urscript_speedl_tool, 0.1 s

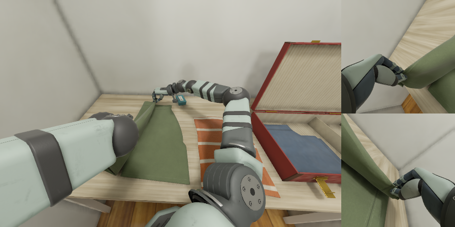R -100 439 589, -45 89 8, -88 -45 17, 1, tips 12 29 105, 18 43 106, 2 42 105, -11 40 103. L -232 360 182, -1 100 0, 98 1 -21, 0, tips 15 -29 105, 18 -41 105, 4 -40 105, -10 -38 103. Base. Head -43 43. Camera 512, 0 69 73, 100 0 0

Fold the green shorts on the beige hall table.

speedl(in_tool([0.000, 0.000, 0.000, 0.00, 0.00, 0.00]), a=5) # right
rq_move(255) # right
set_thumb([0.000, 0.000, 0.000]) # right
set_index([0.000, 0.000, 0.000]) # right
set_middle([0.000, 0.000, 0.000]) # right
set_ring([0.000, 0.000, 0.000]) # right
speedl(in_tool([0.000, 0.000, 0.000, 0.00, 0.00, 0.00]), a=5) # left
rq_move(255) # left
set_thumb([0.000, 0.000, 0.000]) # left
set_index([0.000, 0.000, 0.000]) # left
set_middle([0.000, 0.000, 0.000]) # left
set_ring([0.000, 0.000, 0.000]) # left
set_base([0.000, 0.000, 0.00])
set_head([0.00, 0.00])
